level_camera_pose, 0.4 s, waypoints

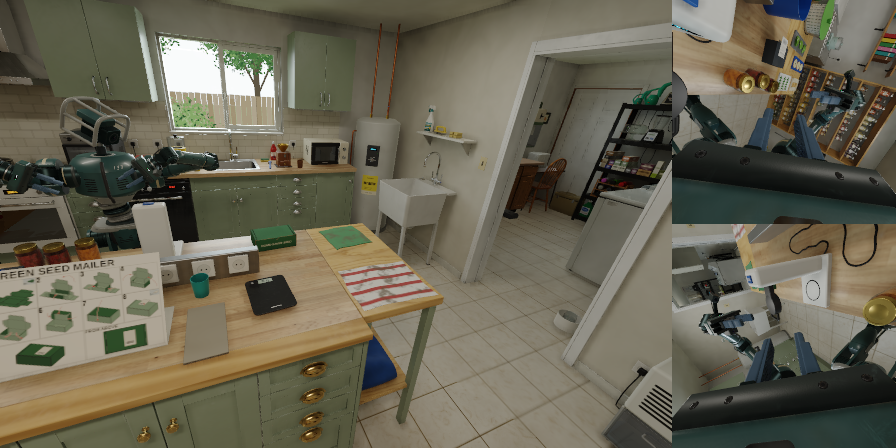R -1077 398 1063, 75 51 42, -45 86 -24, 30. L -882 394 1171, -74 50 -44, -43 -87 -26, 31. Base. Camera 770, 3 42 91, 100 -6 0
R231599516575551542455586476030 L279598543426550456457413474031 B500500500

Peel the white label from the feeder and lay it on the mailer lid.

L279599543 B495450505
